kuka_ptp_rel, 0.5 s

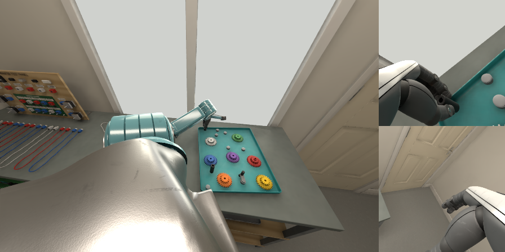R joints 120 26 -61 98 80 -114 66, 459 -111 506, 0 0 -100, 100 0 0, 96, tips 15 -12 123, 21 106 124, 4 106 125. L joints 0 40 24 102 11 -86 56, 378 604 54, 0 0 -100, -35 -94 0, 9, tips 15 -34 124, 23 -58 125, 6 -58 125. Torso joints 313. Base. Head 71 42. Camera 93 79 576, 24 71 -66, 95 -32 0

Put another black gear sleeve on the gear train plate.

L: PTP_REL {A1 -15.39, A2 -0.66, A3 23.15, A4 8.43, A5 10.09, A6 -1.83, A7 -10.92}
L: GRIP(0.0)
